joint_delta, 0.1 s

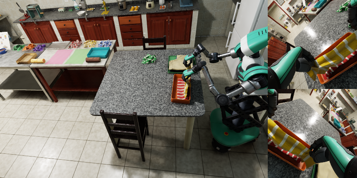R joints 62 18 -31 104 27 -108 34, 563 -100 1021, -1 0 -100, 100 4 -1, 0, tips 17 46 121, 22 59 125, 3 58 125, -13 53 122, -28 55 109. L joints 64 23 -33 104 32 -104 34, 570 112 1022, 1 0 -100, -100 9 -1, 0, tips 15 -54 119, 20 -60 126, 3 -57 125, -13 -52 121, -27 -53 109. Torso joints 224. Base. Camera 633 1399 2109, 25 -69 -68, -97 -23 -13

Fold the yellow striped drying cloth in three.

R473509499527510513488500t503527484i498480491m501490495r500500500l500500500 L470519505530512510485500t505478486i499523490m502510495r500500500l500500500 B500500500
